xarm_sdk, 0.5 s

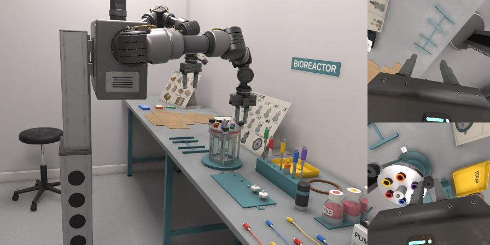R 600 -11 197, 0 0 -100, 99 -11 0, 26. L 455 306 308, 0 0 -100, -92 -39 0, 60. Base. Camera -116 -1385 552, 30 92 -24, 95 -30 5
right.set_servo_cartesian([600.1, -10.7, 197.4, -180.0, 0.0, 83.6])
right.set_gripper_position(198)
left.set_servo_cartesian([455.1, 306.5, 307.7, 179.9, 0.0, -67.1])
left.set_gripper_position(463)
base.move(0.0, 0.0, 0.0)

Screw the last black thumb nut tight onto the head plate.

right.set_servo_cartesian([600.4, -10.5, 197.2, -180.0, 0.0, 12.1])
right.set_gripper_position(106)
left.set_servo_cartesian([454.8, 306.5, 307.6, 179.9, 0.0, -67.1])
base.move(0.1, 0.0, 0.0)
